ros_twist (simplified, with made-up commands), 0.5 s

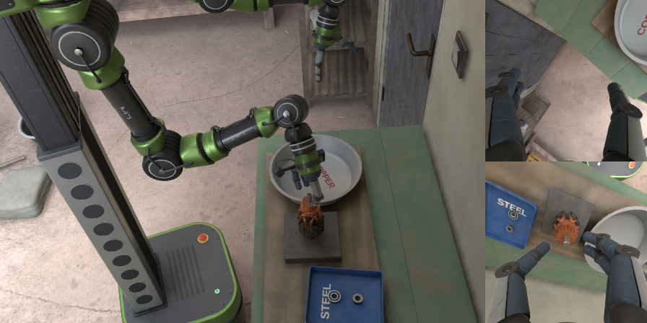R 474 -394 229, 0 0 -100, -11 99 0, 50, tips 0 -34 146, 12 33 147, -12 33 147. L 734 40 255, 27 -6 -96, -94 -25 -24, 126, tips 0 75 145, 12 -74 147, -12 -74 147. Base. Camera 226 -1173 1232, 9 69 -72, 95 -26 -14

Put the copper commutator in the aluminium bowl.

right_twist: {linear: {x: 0.000, y: 0.001, z: -0.062}, angular: {x: 0.00, y: 0.00, z: 0.00}}
right_gripper: {position: 0.049}
right_thumb: {thumb_x: 0.000, thumb_y: 0.004, thumb_z: 0.000}
right_index: {index_x: 0.000, index_y: -0.005, index_z: 0.000}
right_middle: {middle_x: 0.000, middle_y: -0.005, middle_z: 0.000}
left_twist: {linear: {x: 0.000, y: 0.000, z: 0.000}, angular: {x: 0.00, y: 0.00, z: 0.00}}
left_gripper: {position: 0.126}
left_thumb: {thumb_x: 0.000, thumb_y: 0.000, thumb_z: 0.000}
left_index: {index_x: 0.000, index_y: 0.000, index_z: 0.000}
left_middle: {middle_x: 0.000, middle_y: 0.000, middle_z: 0.000}
cmd_vel: {linear: {x: 0.000, y: 0.000}, angular: {z: 0.000}}
